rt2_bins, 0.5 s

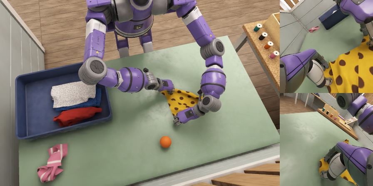R 387 69 15, 0 0 -100, 4 100 0, 30, tips 15 24 124, 21 69 125, 4 69 125, -12 70 122. L 579 109 15, 1 0 -100, -9 100 0, 30, tips 15 -24 124, 21 -69 125, 4 -69 125, -12 -70 122. Base. Camera 766 -184 1040, -36 10 -93, 25 97 1

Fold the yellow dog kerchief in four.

0 128 130 127 128 128 128 201 128 132 128 128 124 128 128 123 128 128 123 128 128 129 127 128 128 128 203 128 124 128 128 133 128 128 133 128 128 134 128 128 128 128
